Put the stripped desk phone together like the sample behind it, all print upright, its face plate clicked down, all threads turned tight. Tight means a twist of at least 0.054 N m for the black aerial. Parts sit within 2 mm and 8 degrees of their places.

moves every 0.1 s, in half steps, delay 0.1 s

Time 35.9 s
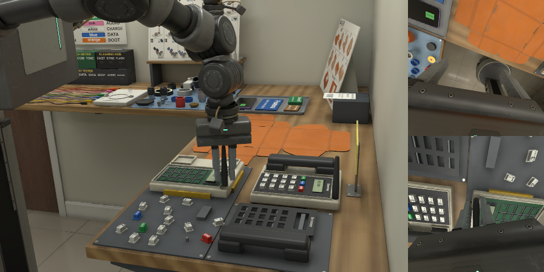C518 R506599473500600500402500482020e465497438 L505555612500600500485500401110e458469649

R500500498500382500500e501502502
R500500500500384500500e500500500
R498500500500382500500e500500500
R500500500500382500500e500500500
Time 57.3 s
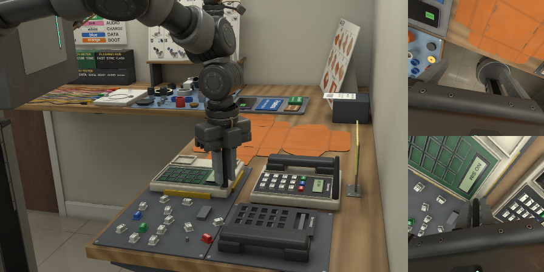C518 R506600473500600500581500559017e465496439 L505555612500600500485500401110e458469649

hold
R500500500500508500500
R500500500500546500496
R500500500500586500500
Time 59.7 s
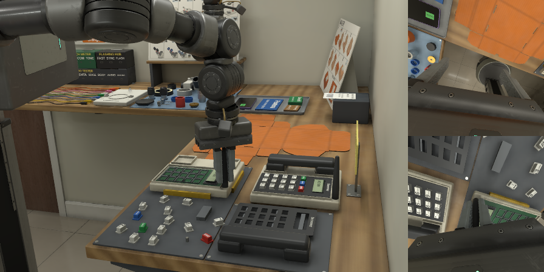C518 R506600473500600500403500476013e465507434 L505555612500600500485500401110e458469649

R500500500500500500515
hold
hold
hold
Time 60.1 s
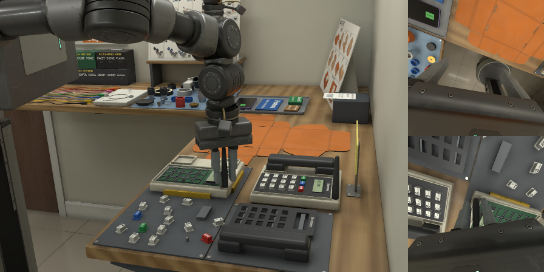C518 R506600473500600500403500476028e465507434 L505555612500600500485500401110e458469649

R500496500
R498478500500492500500
R498456500500484500500
R500430498500474500500
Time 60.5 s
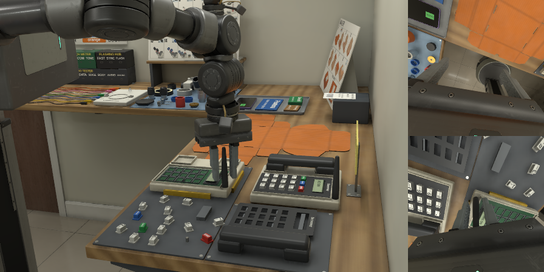C518 R506597473500600500404500472028e465505434 L505555612500600500485500401110e458469649

R499412498500466500500e488428499
R488406491500460500500e479408495
R474416480500460500496e470416479
R450452460500460500500e462446450
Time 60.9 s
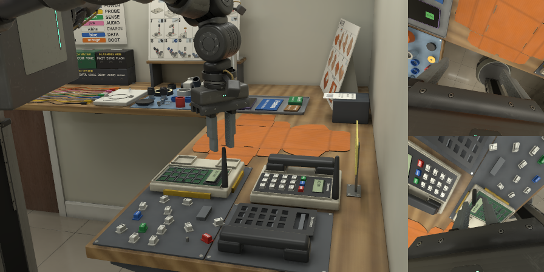C518 R504579471500600500414500448028e462491433 L505555612500600500485500401110e458469649

R430488441500460502500e457476427
R425518435500460502500
R426536438500460500500
R429548443500460500500
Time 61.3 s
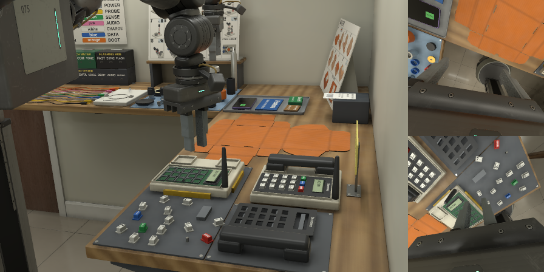C518 R490577459500600500434500425024e453484419 L505555611500600500485500401110e458469649

R431552443500460502500
R431554443500462502500
R433554445500462500500
R440558449500462500500
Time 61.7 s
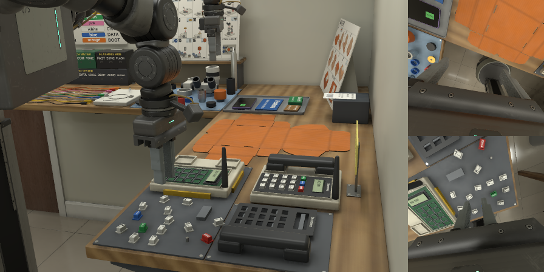C518 R475589447500600500458500409024e445490405 L505555612500600500485500401110e458469649

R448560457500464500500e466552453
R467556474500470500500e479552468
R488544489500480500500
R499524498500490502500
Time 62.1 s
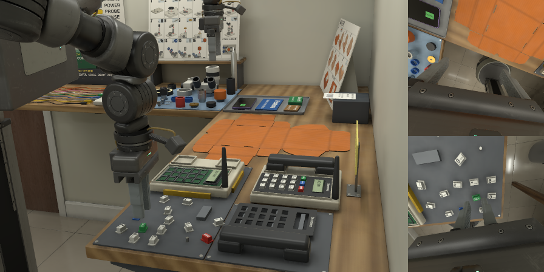C518 R466601440500600500482500402024e438500395 L505555611500600500485500401110e458469649

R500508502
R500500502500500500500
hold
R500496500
